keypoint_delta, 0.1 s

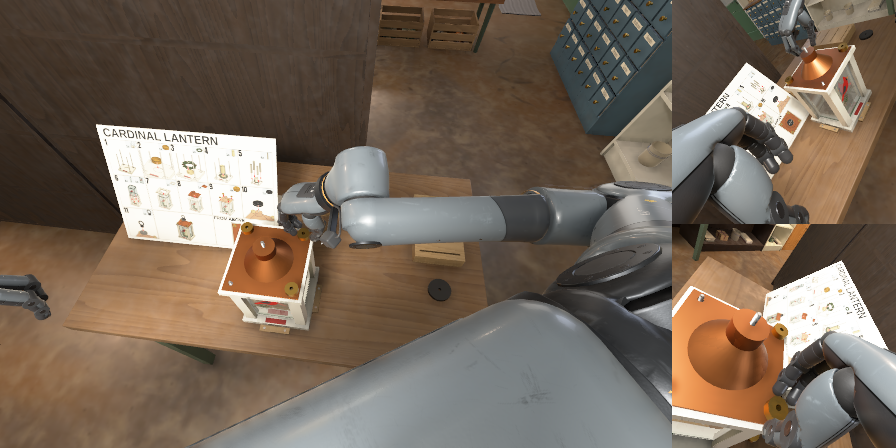R -64 522 318, 1 100 -1, -89 1 46, 25, tips 18 25 123, 25 66 125, 6 67 124, -14 43 56. L -435 425 109, 0 100 -1, -60 -1 -80, 45, tips 17 -16 123, 26 -77 125, 6 -77 125, -13 -40 66. Base. Head -23 57. Camera 1593, 0 84 54, 100 0 0

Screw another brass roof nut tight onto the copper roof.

R500499500509500520490500483t500499500i500501500m500502500r500500502 L499500500t500500500i501500500m500500500r500500500
